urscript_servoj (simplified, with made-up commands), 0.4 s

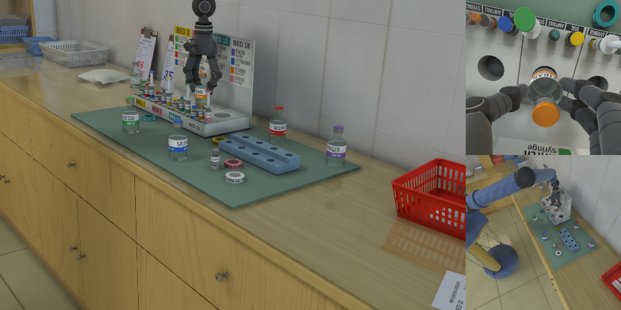R joints -22 116 -2 97 -60 20 52, 598 -776 129, 0 -1 -100, 57 82 0, 41, tips 0 -32 176, 15 32 178, -15 32 178. Torso joints 662. Base. Camera -1156 -1157 544, 93 14 -34, 17 -99 4
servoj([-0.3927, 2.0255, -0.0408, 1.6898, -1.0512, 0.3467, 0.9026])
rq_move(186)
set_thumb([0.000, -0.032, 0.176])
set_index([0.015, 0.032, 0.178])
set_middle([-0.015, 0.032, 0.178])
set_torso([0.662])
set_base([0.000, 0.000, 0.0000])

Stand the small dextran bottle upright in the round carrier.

servoj([-0.4274, 2.0128, -0.0306, 1.6872, -1.0297, 0.3271, 0.9069])
rq_move(210)
set_thumb([0.000, -0.019, 0.172])
set_index([0.015, 0.022, 0.175])
set_middle([-0.015, 0.021, 0.175])
set_base([0.000, 0.000, 0.0003])
